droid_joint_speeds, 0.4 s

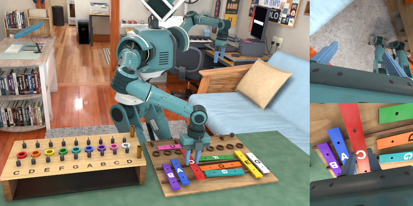R joints 85 64 -106 90 -92 70 72, 466 -390 61, 0 -1 -100, 70 71 0, 29. L joints 29 113 -16 128 114 -89 29, 283 387 294, 0 0 -100, 0 -100 0, 110. Torso joints 395. Base. Camera 755 -1245 704, -44 80 -41, 86 51 6

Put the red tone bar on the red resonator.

[0.20, 0.41, 0.11, 0.34, 0.02, 0.27, 0.60, 0.81, 0.00, 0.00, 0.00, 0.00, 0.00, 0.00, 0.00, 0.00, 0.000, 0.000, 0.000, 0.000]
